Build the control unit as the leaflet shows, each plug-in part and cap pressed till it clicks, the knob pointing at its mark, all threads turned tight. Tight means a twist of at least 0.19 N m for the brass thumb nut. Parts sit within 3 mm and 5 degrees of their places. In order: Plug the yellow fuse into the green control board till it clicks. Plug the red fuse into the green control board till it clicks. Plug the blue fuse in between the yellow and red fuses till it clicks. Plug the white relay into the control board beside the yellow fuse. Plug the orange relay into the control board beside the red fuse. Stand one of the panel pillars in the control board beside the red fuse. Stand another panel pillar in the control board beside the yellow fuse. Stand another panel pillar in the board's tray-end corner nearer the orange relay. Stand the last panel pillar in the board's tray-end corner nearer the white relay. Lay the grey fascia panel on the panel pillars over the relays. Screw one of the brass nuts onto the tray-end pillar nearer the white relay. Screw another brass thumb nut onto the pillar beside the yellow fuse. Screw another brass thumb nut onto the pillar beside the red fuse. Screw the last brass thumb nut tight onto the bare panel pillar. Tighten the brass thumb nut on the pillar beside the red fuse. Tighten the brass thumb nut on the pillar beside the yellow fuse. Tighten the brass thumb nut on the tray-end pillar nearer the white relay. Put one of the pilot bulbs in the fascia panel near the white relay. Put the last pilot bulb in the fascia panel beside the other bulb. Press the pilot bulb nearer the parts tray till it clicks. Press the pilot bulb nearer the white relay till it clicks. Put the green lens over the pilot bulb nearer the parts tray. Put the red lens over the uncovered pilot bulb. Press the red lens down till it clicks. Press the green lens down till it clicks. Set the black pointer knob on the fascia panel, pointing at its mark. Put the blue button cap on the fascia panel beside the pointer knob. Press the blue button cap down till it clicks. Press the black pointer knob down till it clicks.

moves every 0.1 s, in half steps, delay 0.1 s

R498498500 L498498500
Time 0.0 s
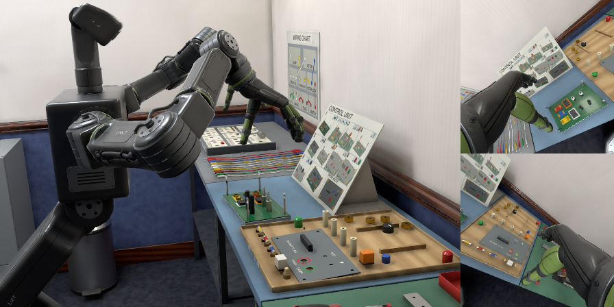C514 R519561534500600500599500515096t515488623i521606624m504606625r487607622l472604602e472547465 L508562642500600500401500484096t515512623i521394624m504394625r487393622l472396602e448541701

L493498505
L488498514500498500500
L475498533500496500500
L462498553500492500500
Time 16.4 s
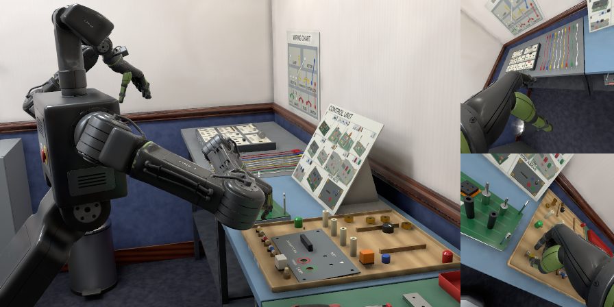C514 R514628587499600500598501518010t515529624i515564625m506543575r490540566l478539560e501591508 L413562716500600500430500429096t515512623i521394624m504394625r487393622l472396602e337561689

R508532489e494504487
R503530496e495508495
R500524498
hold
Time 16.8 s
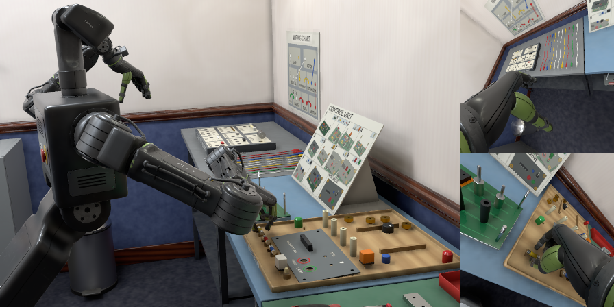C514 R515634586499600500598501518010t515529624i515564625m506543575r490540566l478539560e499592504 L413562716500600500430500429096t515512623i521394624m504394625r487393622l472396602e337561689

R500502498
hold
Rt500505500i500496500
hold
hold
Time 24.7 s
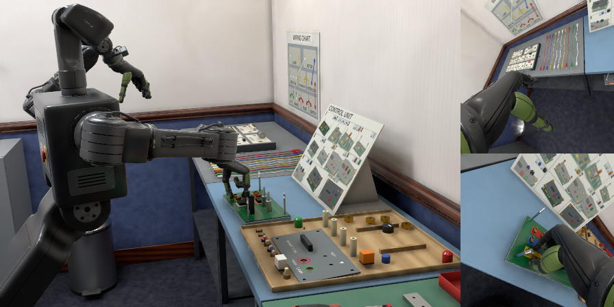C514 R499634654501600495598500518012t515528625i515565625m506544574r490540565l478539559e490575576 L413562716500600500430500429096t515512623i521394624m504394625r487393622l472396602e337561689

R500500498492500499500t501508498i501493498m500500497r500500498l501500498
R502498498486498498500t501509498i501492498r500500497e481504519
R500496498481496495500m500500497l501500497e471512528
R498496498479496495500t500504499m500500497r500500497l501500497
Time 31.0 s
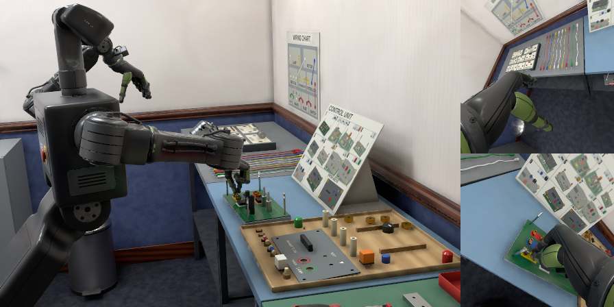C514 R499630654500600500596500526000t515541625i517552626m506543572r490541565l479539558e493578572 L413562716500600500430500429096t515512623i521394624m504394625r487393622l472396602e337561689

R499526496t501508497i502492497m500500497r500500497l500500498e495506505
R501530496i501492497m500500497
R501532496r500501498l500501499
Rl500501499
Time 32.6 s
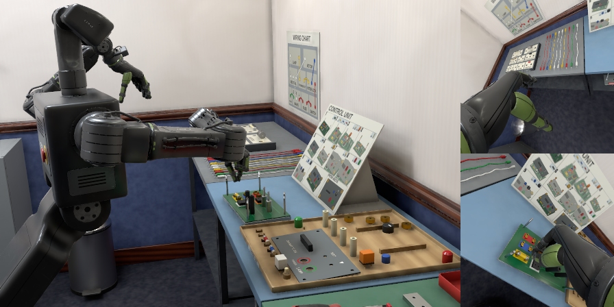C514 R500618651500600500596500526000t514542624i517552625m506544567r490541560l478540554e495572570 L413562716500600500430500429096t515512623i521394624m504394625r487393622l472396602e337561689

R518478408500504500500t501495500i499505500m500499505r500499503l500500502e541490429
R520492396t501488500i498512500m500500506r500498504e541498413
R520496394500502502500t500488500i498512500m500500506r500498504l501498503
R520498394498504502500t500491500i499509500m500500502r500500502l501498503
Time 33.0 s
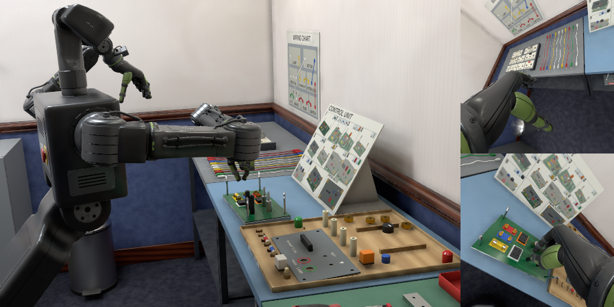C514 R504613632500600501597500524001t515535624i516559625m506544572r490540563l478540556e504569555 L413562716500600500430500429096t515512623i521394624m504394625r487393622l472396602e337561689

R520500394m500500501r500500502l501499503
R520500394500504500500r500501501
R520500394r500501501e509496398
R520498394498504500500r500501501
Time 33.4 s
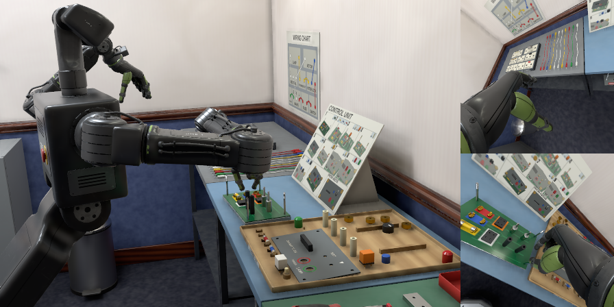C514 R508613609500600501598500521010t515529624i515564625m507544574r490540565l479539559e509570533 L413562716500600500430500429096t515512623i521394624m504394625r487393622l472396602e337561689

R520498394498504502500
R518500395
R520504398500502500500
R517520412500502500500e473496409
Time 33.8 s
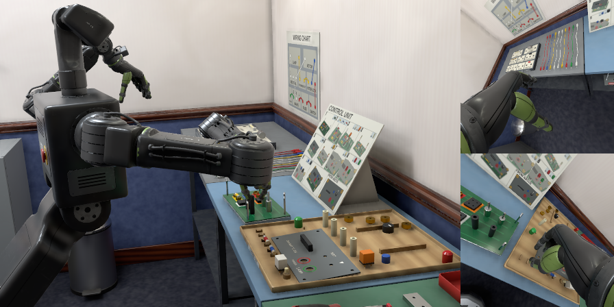C514 R512613587500600500598500520010t515529624i515564625m507544574r490540566l479539559e508569510 L413562716500600500430500429096t515512623i521394624m504394625r487393622l472396602e337561689

R512536431
R509548455500502500500
R504554474
R501546490
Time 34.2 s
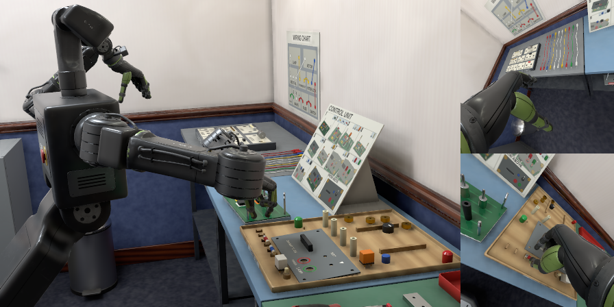C514 R515622574500600500598500518010t515529624i515564625m507544574r490540566l479539559e502570493 L412562716500600500430500429096t515512623i521394624m504394625r487393622l472396602e337561689

R501532496
R500516500
hold
hold
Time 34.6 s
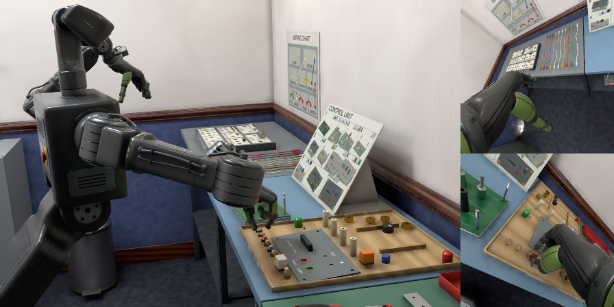C514 R515628574500600500598500518010t515529624i515564625m507544574r490540566l479539559e501574492 L413562716500600500430500429096t515512623i521394624m504394625r487393622l472396602e337561689

hold
R507500493
R512504486
R515512482
R517518480
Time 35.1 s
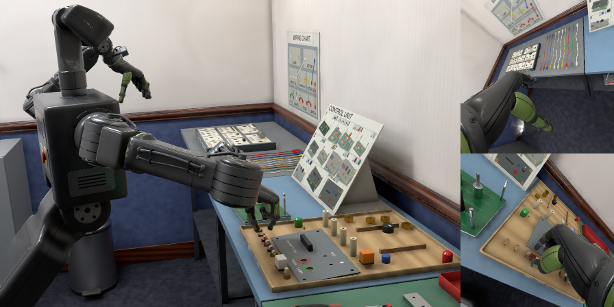C514 R517629572500600500598500518010t515529624i515564625m507544574r490540566l479539559e500574491 L413562716500600500430500429096t515512623i521394624m504394625r487393622l472396602e337561689

R512524486
R503526492
R500524498
R500518500
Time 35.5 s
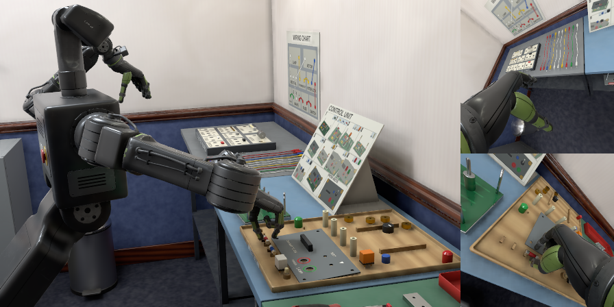C514 R519634570500600500598500518010t515529624i515564625m507544574r490540566l479539559e499575488 L413562716500600500430500429096t515512623i521394624m504394625r487393622l472396602e337561689

R500508500
R498504500500500502500
hold
Rt500505500i500497501
hold
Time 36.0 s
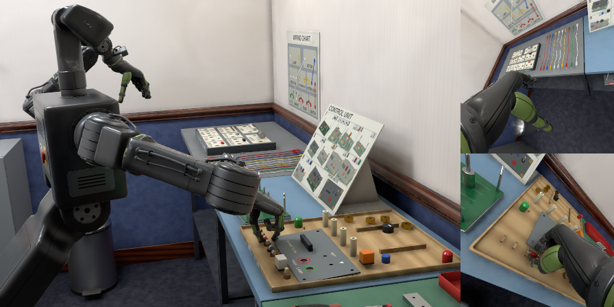C514 R519635570500600500598500518010t515529624i515564625m507544574r490540566l479539559e499576489 L412562716500600500430500429096t515512623i521394624m504394625r487393622l472396602e337561689

R498506498i501496500
Rt500499500i501493500
Rt500499500
Ri501493500
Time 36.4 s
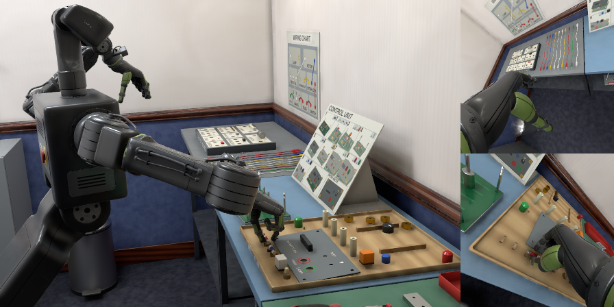C514 R519635570501600500598499518006t515532625i515561626m507544574r490540566l479539559e499576489 L412562716500600500430500429096t515512623i521394624m504394625r487393622l472396602e337561689

Ri501491499
Rt500504499i501493498
Rt501510498i502489496m500500497r500500497l500501498
Rt501512497i502491496l501500497
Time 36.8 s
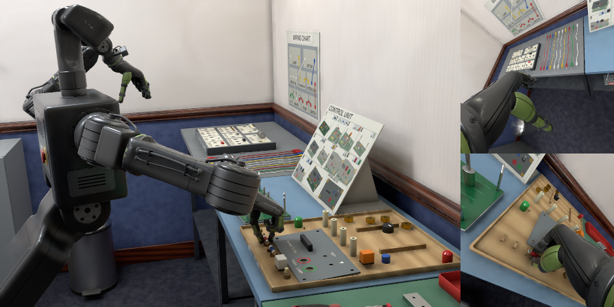C514 R518636570500600500598500518003t515531625i516554626m507544574r490540566l479539559e498576489 L412562716500600500430500429096t515512623i521394624m504394625r487393622l472396602e337561689

R500498500t501513497m500500497r500500497l501500497
Rm500500497r500500497l501500497
Rm500500497r500500497
Rm500500497r500500497l500500498
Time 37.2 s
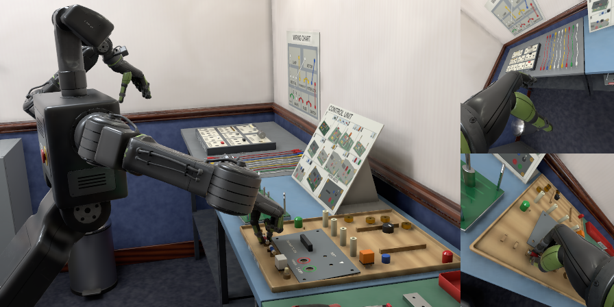C514 R519636570500600500598500518001t515532625i517551625m507544570r490540563l479539556e499576489 L413562716500600500430500429096t515512623i521394624m504394625r487393622l472396602e337561689

Rm500500497r500500497l500500498
R500496498
R500486498m500500497r500501497l500501498
R500472500e504482501
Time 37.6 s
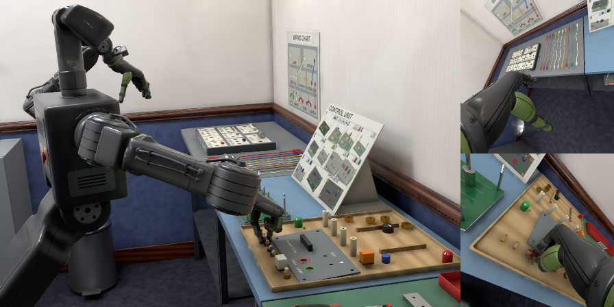C514 R519636570500600500598501518001t515532625i517551625m507544567r491540559l479539553e499576489 L413562716500600500430500429096t515512623i521394624m504394625r487393622l472396602e337561689

R498450502t502513497m500500497e506474501
R493436509e510472512
R476436527t503513497m500501498r499501499l500501499
R458446548498500500500
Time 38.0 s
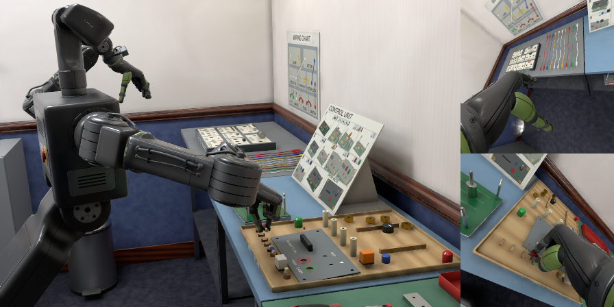C514 R518626571500600500598500518001t514531625i517551625m507544563r491541557l479540552e500571489 L413562716500600500430500429096t515512623i521394624m504394625r487393622l472396602e337561689

R443468566
R436488577498500500500r500502499l500501499
R433498583498500500500e526512623
R436500585498500500500e521482629
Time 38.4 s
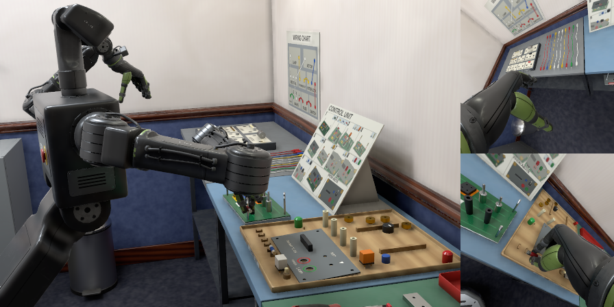C514 R506619584500600499598500518001t515531625i517551625m507545562r490542556l478541551e506572507 L413562716500600500430500429096t515512623i521394624m504394625r487393622l472396602e337561689

R448498591e512454631
R463498596498500500500e501444628
R483498601498500500500e489464616
R499498603498498498500e481488600
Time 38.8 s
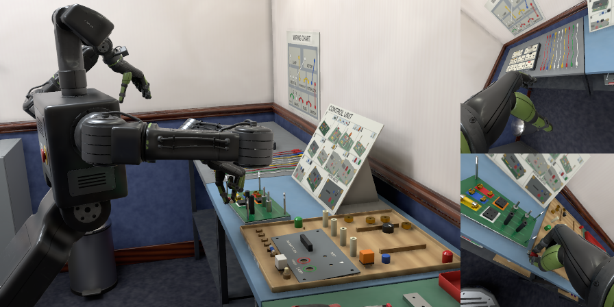C514 R495619604500600497598501518001t515531625i517551625m507545562r490543556l478542550e509565535 L413562716500600500430500429096t515512623i521394624m504394625r487393622l472396602e337561689

R517500602e477500584
R531498600500500500500e474502575
R544498596500500500500t503513496i500495498e474498567
R553500593e470500566
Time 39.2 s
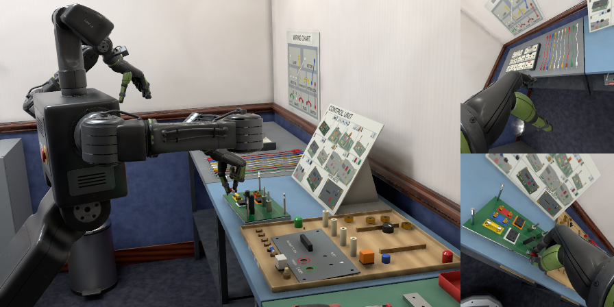C514 R498619627501600495598500518001t515531625i517551625m507545562r490543556l478542550e505563554 L413562716500600500430500429096t515512623i521394624m504394625r487393622l472396602e337561689

R559498590500498500500e465510568
R558500588
R552510581500500498500
R546518570
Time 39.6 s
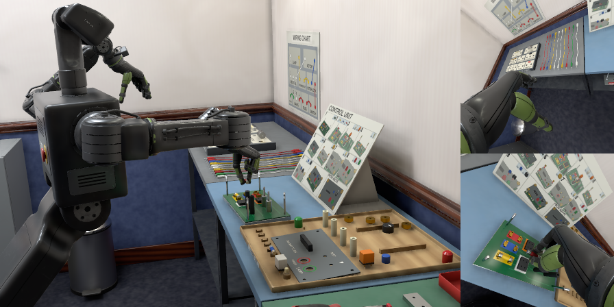C514 R509619647500600494598501518001t515531625i517551625m507545562r490543556l478542550e497564569 L413562716500600500430499429096t515512623i521394624m504394625r487393622l472396602e337561689

R532534545500498498500
R519544523
R511542506
R504532499e489532504
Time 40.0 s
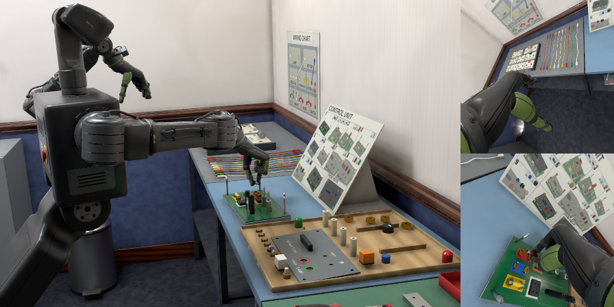C514 R516626659500600493598501519001t515531625i517551625m507545562r490543556l478542550e488569579 L413562716500600500430500429096t515512623i521394624m504394625r487393622l472396602e337561689

R501516496
hold
hold
R499498496504500501500
